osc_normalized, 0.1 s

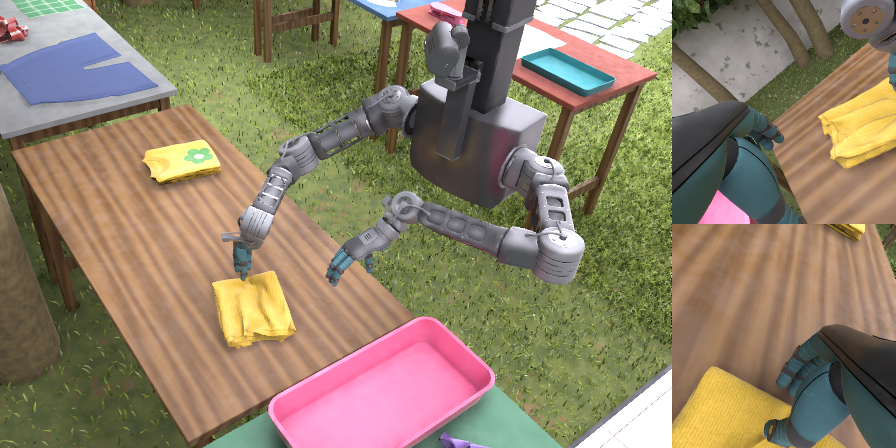R 621 -282 51, 22 18 -96, -45 -85 -26, 35, tips 15 22 124, 21 73 125, 4 72 125, -12 73 121. L 532 41 221, 16 -5 -99, -93 33 -17, 96, tips 15 10 124, 21 -104 124, 4 -105 125, -13 -105 121. Base. Camera 1448 777 1335, -58 -51 -63, -69 72 6

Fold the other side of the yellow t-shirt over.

[0.001, 0.000, -0.003, 0.002, -0.006, -0.015, 0.26, 0.000, 0.000, 0.000, 0.000, 0.000, 0.000, 0.000, 0.000, 0.000, 0.000, 0.000, 0.000, 0.000, 0.000, 0.000, 0.000, 0.000, 0.000, -1.00, 0.000, 0.000, 0.000, 0.000, 0.000, 0.000, 0.000, 0.000, 0.000, 0.000, 0.000, 0.000, 0.000, 0.000, 0.000]
